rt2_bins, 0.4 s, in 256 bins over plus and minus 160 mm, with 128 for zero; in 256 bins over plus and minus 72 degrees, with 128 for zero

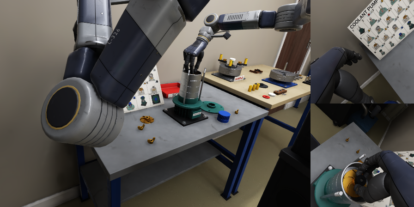R 522 -131 239, 1 -1 -100, -31 95 -1, 16, tips 16 32 124, 25 62 125, 6 64 125, -10 43 56, -22 41 51. L 382 330 336, 0 0 -100, -100 0 0, 96, tips 15 12 123, 21 -106 124, 4 -106 125, -13 -107 122, -28 -104 102. Base. Camera -222 424 491, 80 -40 -43, -41 -91 8

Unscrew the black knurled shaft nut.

0 128 129 128 128 128 188 248 127 110 136 130 139 133 128 138 133 128 128 128 128 128 128 128 128 128 128 128 128 0 128 128 128 128 128 128 128 128 128 128 128 128 128 128 128 128 128 128
